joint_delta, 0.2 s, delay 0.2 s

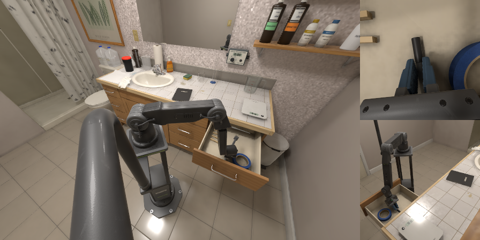R joints 17 79 87 -87 -27 -152, 517 -73 21, 36 36 -86, 71 -71 0, 13. Camera 46 -421 780, 23 70 -68, 95 -31 0

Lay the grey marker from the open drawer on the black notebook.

R499407579474501531488
